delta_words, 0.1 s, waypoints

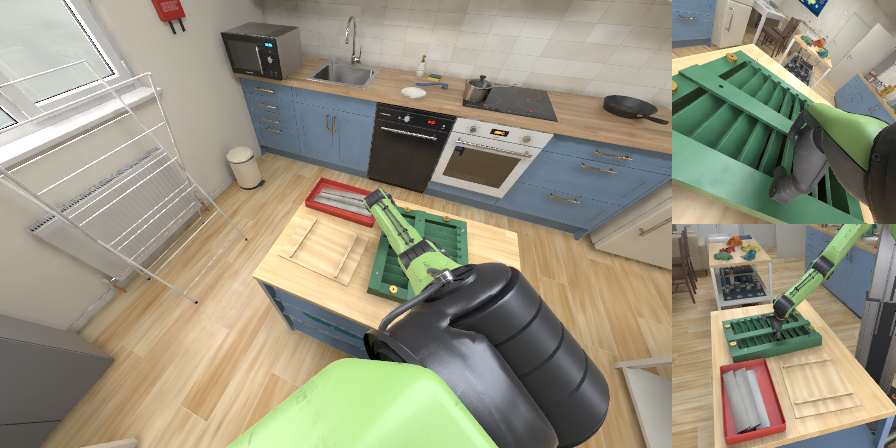R 241 729 487, 3 100 -1, 93 -3 -38, 30, tips 16 16 107, 16 78 108, 6 44 74, -10 41 66. Base. Head -35 52. Camera 802, 0 79 62, 100 0 0

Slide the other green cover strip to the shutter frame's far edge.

R right 0 tipaway 0 close 1t500499500i499500499m500500500r500500499 B500500545 E500500
